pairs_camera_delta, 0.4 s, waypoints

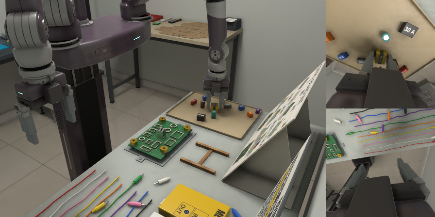R -256 42 668, 2 86 50, -57 43 -71, 94. L 209 -15 1177, 2 87 49, -98 -7 17, 38. Base. Camera 606, -2 -87 -50

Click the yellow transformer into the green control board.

R: position x=+0 y=+0 z=+0 | L: position x=+0 y=+2 z=+1 rotation rx=-0.1 ry=+0.1 rz=-0.2 | base forward=+0 left=+0 turn_left=+0.0
